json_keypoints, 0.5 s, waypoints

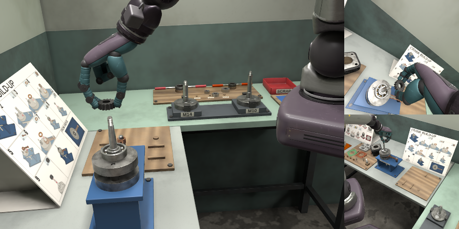R 411 416 274, 2 0 -100, 90 44 2, 27, tips 15 26 124, 24 68 125, 6 69 125, -10 42 56, -22 42 51. Base. Camera -17 837 491, 50 -77 -40, -84 -53 -4
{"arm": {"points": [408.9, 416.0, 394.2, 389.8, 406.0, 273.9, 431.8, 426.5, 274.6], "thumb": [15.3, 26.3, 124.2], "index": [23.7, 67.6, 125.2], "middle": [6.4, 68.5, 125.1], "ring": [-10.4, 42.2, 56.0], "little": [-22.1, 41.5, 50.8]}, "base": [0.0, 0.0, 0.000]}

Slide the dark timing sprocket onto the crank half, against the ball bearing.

{"arm": {"points": [393.7, 429.5, 388.2, 380.9, 422.5, 268.0, 409.2, 437.3, 268.4], "thumb": [16.3, 39.8, 121.0], "index": [22.7, 60.8, 123.7], "middle": [6.2, 62.9, 123.4], "ring": [-9.7, 41.7, 56.5], "little": [-21.6, 41.6, 51.1]}, "base": [-0.5, 0.0, 0.000]}
